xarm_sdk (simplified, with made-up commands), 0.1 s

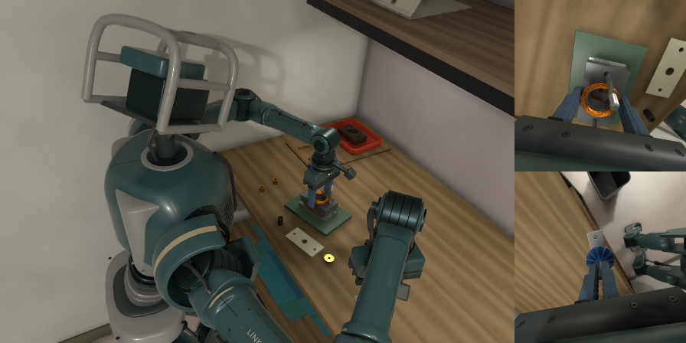R 330 -330 270, 0 0 -100, -98 18 0, 7. L 468 152 61, 1 0 -100, -92 -39 -1, 59. Base. Camera -29 -704 930, 26 74 -62, 95 -32 1
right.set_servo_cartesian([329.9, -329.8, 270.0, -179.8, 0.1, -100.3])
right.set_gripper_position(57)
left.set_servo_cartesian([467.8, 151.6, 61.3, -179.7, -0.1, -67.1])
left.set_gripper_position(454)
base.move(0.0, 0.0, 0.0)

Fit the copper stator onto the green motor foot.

right.set_servo_cartesian([330.0, -329.6, 271.2, -179.8, 0.2, -100.3])
right.set_gripper_position(1)
left.set_servo_cartesian([467.0, 152.1, 58.3, -179.7, -0.1, -67.0])
left.set_gripper_position(585)
